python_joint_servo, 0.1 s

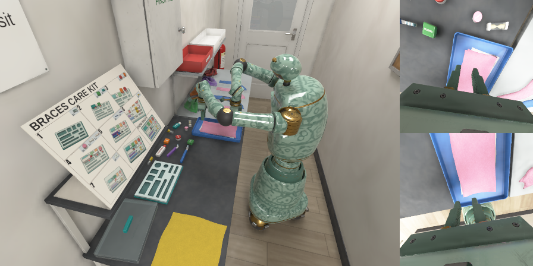R joints 125 5 -99 106 -101 93 -110, 400 43 129, -1 0 -100, 0 -100 0, 26. L joints 106 12 -83 71 130 -120 101, 596 47 130, -1 -2 -100, 2 -100 2, 26. Torso joints 194. Base. Camera 337 1198 887, 19 -78 -60, -97 -24 0
right.servo_j([2.173, 0.089, -1.731, 1.854, -1.760, 1.630, -1.927])
right.gripper.move(0.026)
left.servo_j([1.858, 0.213, -1.440, 1.241, 2.276, -2.093, 1.759])
left.gripper.move(0.026)
torso.move(0.194)
base.move(0.000, 0.000, 0.000)

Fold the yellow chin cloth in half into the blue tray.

right.servo_j([2.173, 0.041, -1.729, 1.805, -1.754, 1.639, -1.931])
left.servo_j([1.857, 0.255, -1.439, 1.268, 2.292, -2.099, 1.748])
